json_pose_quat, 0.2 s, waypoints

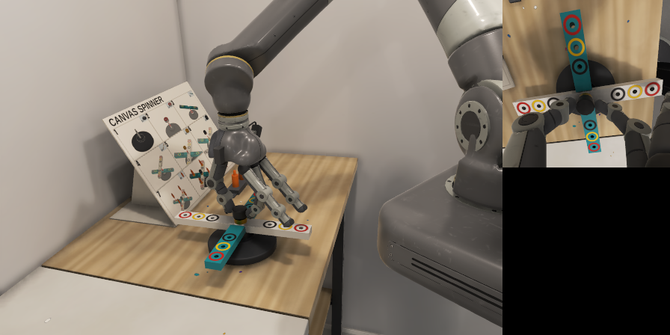R 482 171 98, 1 0 -100, -93 -36 -1, 30, tips 0 -29 176, 30 125 157, 0 24 178, -30 125 157. Base. Camera -157 606 508, 74 -55 -39, -61 -79 -6
{"arm": {"position": [0.482, 0.171, 0.098], "rotation": [0.001, -0.826, 0.564, -0.005], "gripper": 0.030, "thumb": [0.000, -0.029, 0.176], "index": [0.030, 0.125, 0.157], "middle": [0.000, 0.024, 0.178], "ring": [-0.030, 0.125, 0.157]}, "base": [0.000, 0.000, 0.000]}

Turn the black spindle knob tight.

{"arm": {"rotation": [0.002, -0.890, 0.455, -0.004], "gripper": 0.014, "thumb": [0.000, -0.029, 0.175], "middle": [0.000, 0.019, 0.178]}}
